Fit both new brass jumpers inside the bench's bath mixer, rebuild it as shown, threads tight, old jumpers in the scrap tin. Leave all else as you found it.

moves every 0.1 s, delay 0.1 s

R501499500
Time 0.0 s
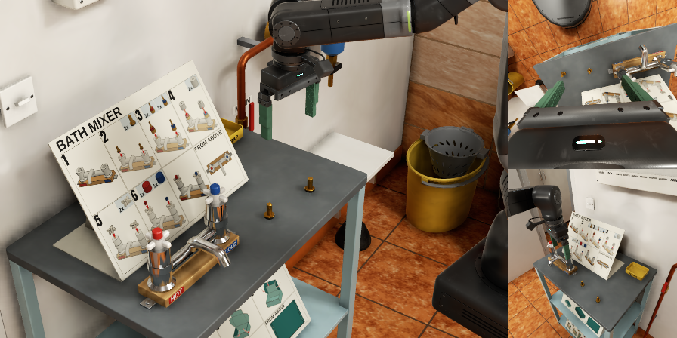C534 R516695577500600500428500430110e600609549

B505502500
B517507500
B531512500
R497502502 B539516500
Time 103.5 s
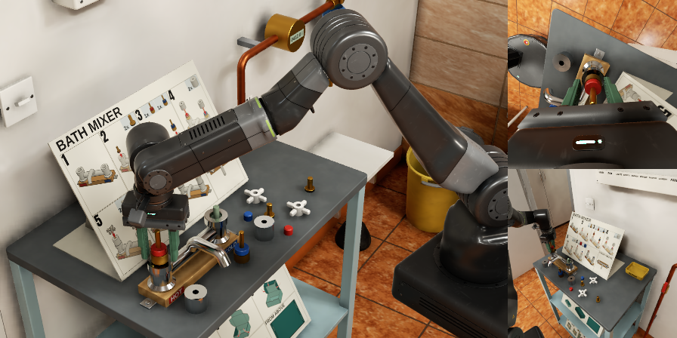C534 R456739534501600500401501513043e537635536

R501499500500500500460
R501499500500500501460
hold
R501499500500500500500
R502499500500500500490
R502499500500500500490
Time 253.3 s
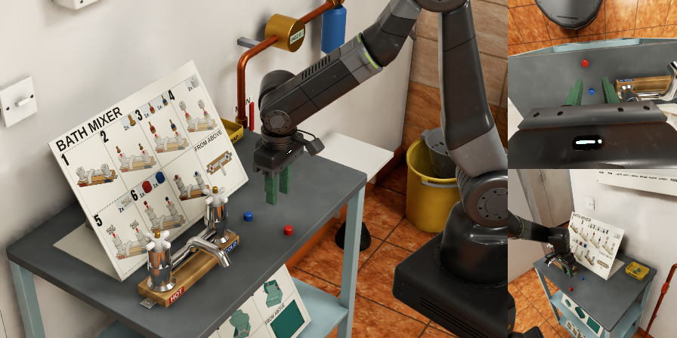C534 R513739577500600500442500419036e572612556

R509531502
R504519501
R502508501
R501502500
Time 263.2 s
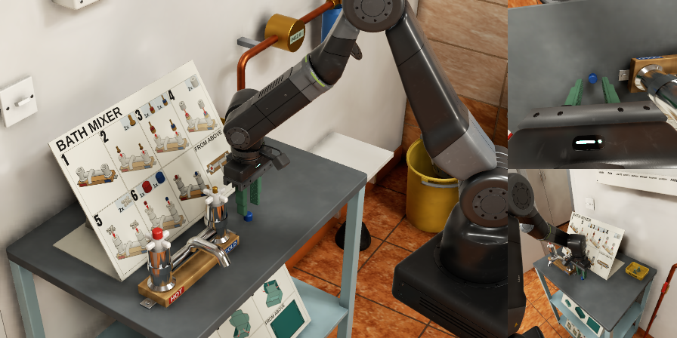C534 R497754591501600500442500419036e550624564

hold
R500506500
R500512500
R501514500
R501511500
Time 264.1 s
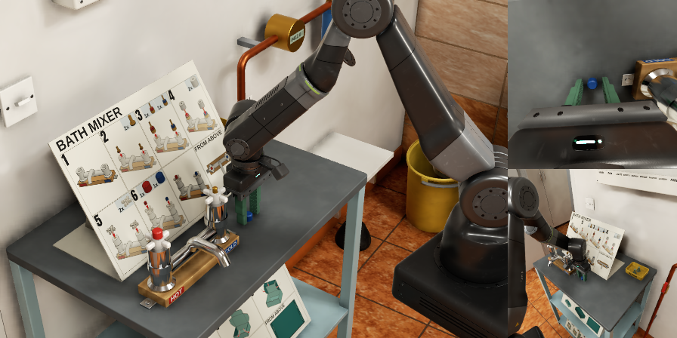C534 R497760591501600500442500419036e546627565

hold
R502499500500500500500
hold
R501499500
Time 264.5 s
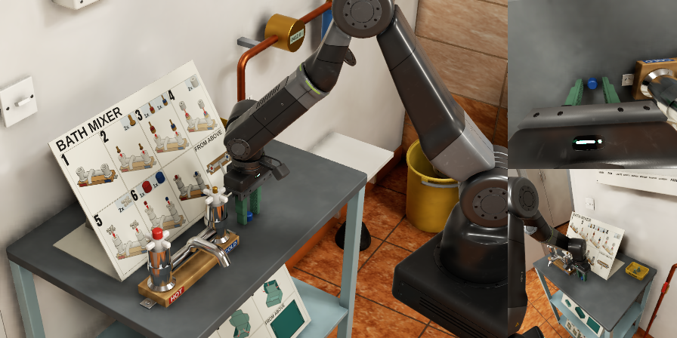C534 R497760591500600500442500419025e546627565

hold
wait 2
R501492500
R501483499
R500470498
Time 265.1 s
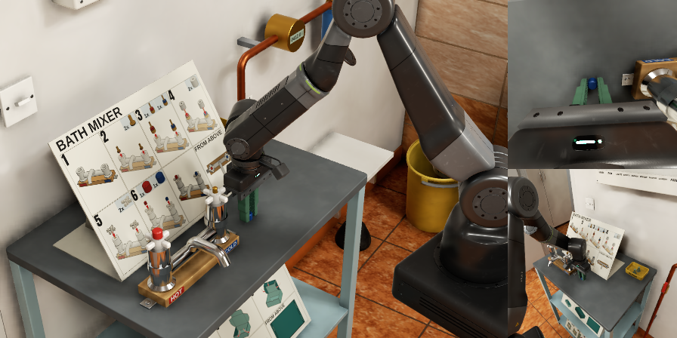C534 R497759591500600500442500419018e547626565

R498459495
R495451490
R492450486
R488452481
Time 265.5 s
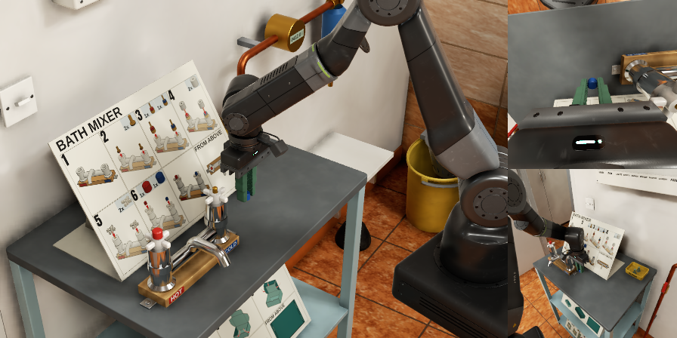C534 R495742588500600500442500419018e557619562

R484455476
R481460472
R479468469
R481482472
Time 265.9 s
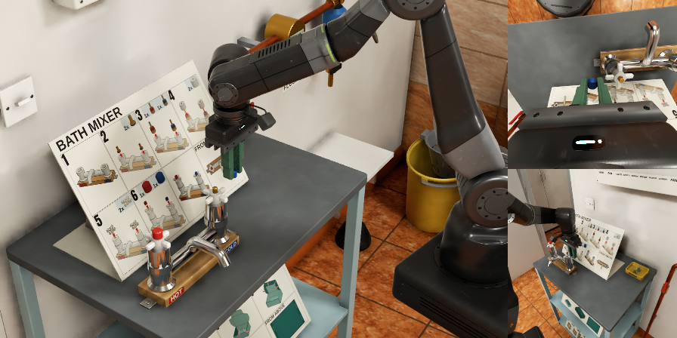C534 R488722578500600500442500419018e564615557

R485496478
R492507488
R499512496
R501508500
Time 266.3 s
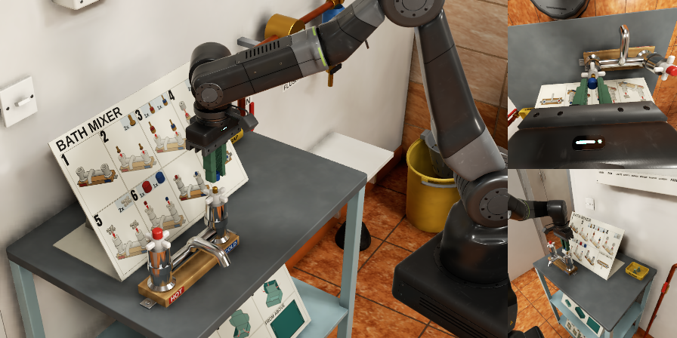C534 R481719568501600500442501419018e561617553

R501502500
hold
hold
R502501500
R502502500
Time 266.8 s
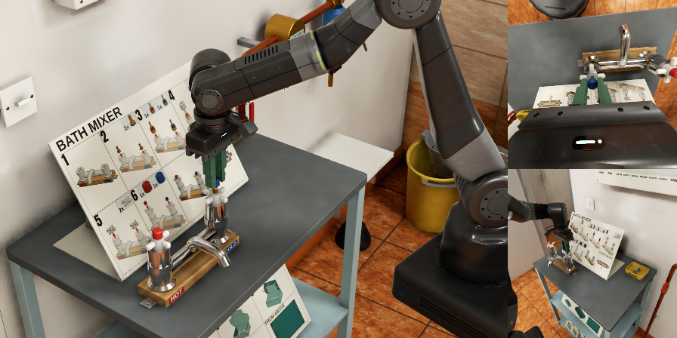C534 R481721568500600500442500419018e560617553

R502505500
R501508501
R501509501
R502510500
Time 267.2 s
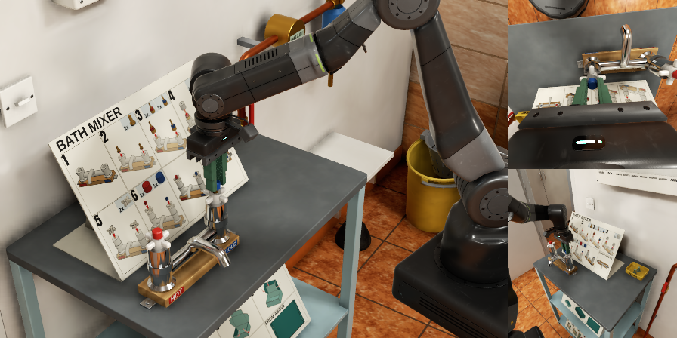C534 R481724568500600500442500419018e559618553

R502508500
R502507500
hold
hold
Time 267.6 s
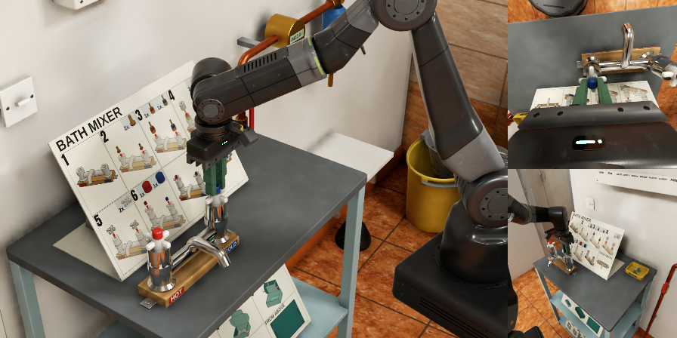C534 R481726568500600500442500419018e558618553

hold
R502502500
R502498500
R502497500
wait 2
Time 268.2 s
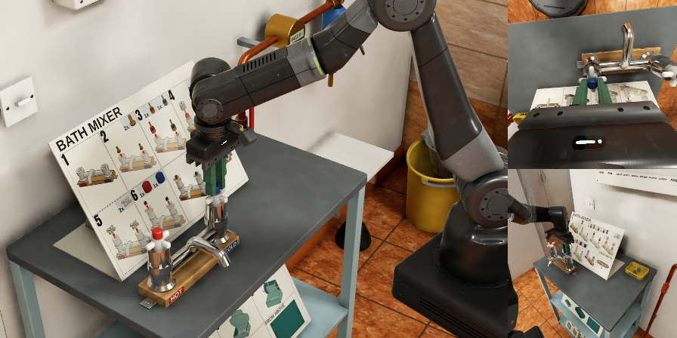C534 R481726568500600500442500419018e558618553

R502497500500500500518
hold
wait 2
R502499500
hold
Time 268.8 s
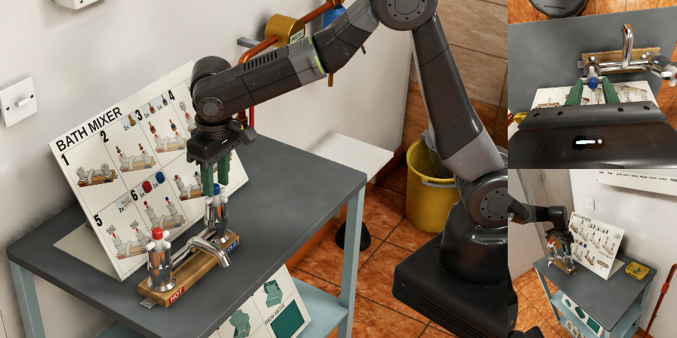C534 R481725568500600500442500419036e558618553

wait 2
R501493500
R501486500
R504475500
R507465499500500500540
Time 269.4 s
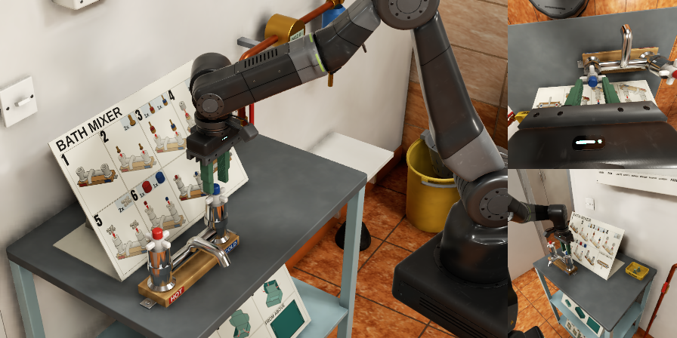C534 R481722568500600500442500419036e560617553

R517461496500500500540
R528463493500500500540
R537468492500500500540
R542474491500500500540
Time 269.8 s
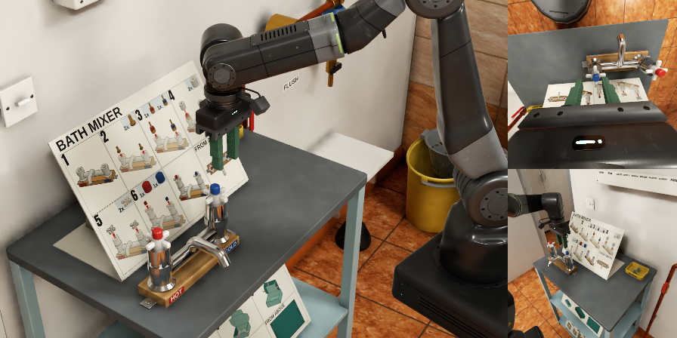C534 R488707567500600500442500419040e572612553

R546481490500500500540
R547485489500500500534
R544489490
R539492491
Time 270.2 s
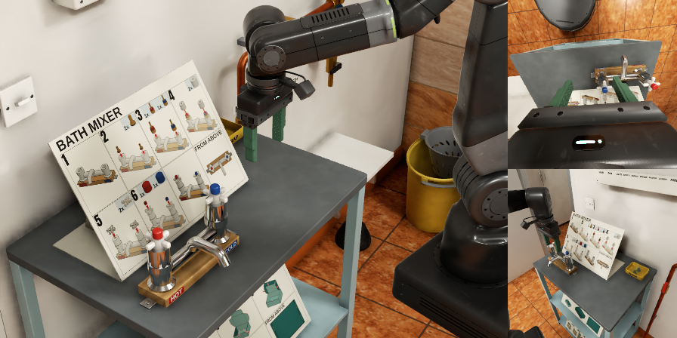C534 R507698562499600500442500419076e593606552

R529495494
R518497496
R508499499
hold
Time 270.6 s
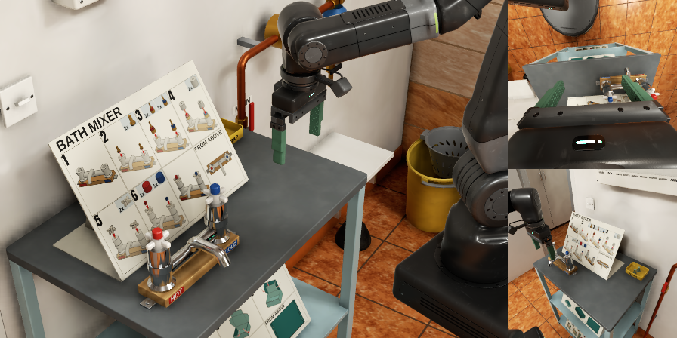C534 R520695559499600500442500419110e607605553

hold
hold
hold
hold
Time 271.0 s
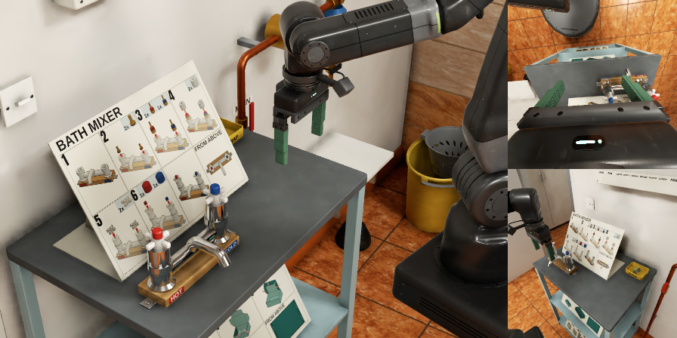C534 R520695559500600500442500419110e607605553

hold
R500500500
hold
hold
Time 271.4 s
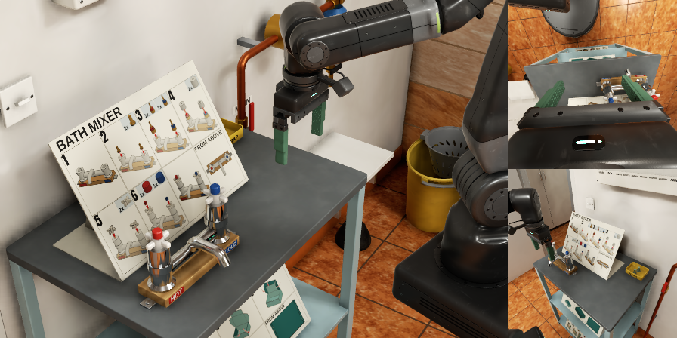C534 R520696559500600500442500419110e607605553

hold
hold
hold
hold
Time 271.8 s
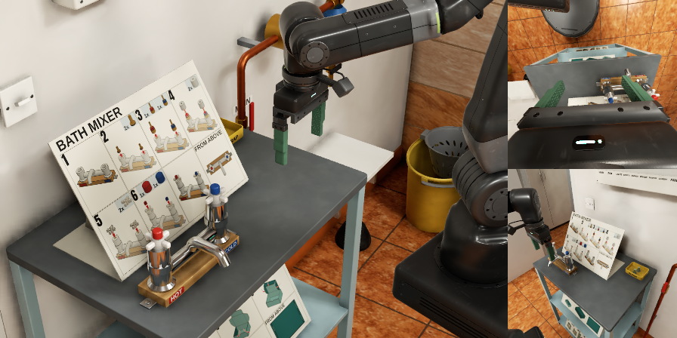C534 R520696559500600500442500419110e607605553

done
